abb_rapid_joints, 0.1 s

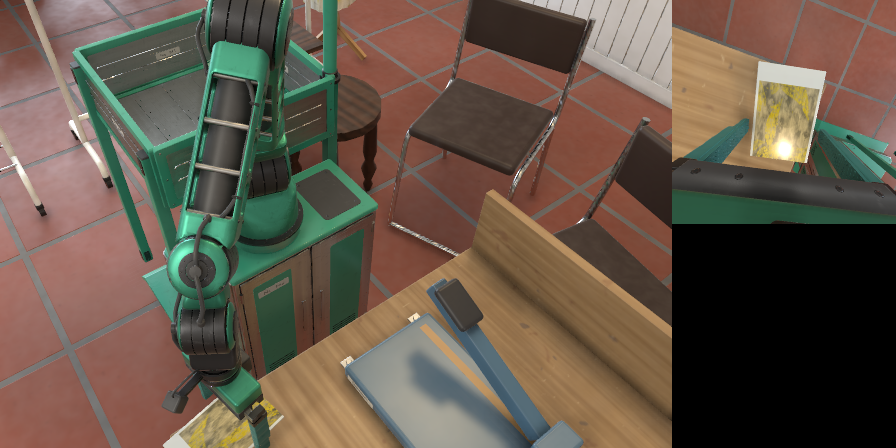R joints 17 20 -27 121 -12 40 45, 642 -348 11, 1 0 -100, -98 -19 -1, 128. Camera 1083 -463 953, -54 40 -74, 59 81 0
MoveAbsJ [16.9,19.5,-26.5,121.0,-12.5,39.8,45.4], vmax, fine, tool0;
g_MoveTo 128.0;

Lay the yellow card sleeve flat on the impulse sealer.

MoveAbsJ [16.7,19.6,-26.5,120.9,-12.3,40.0,45.4], vmax, fine, tool0;
g_MoveTo 104.9;
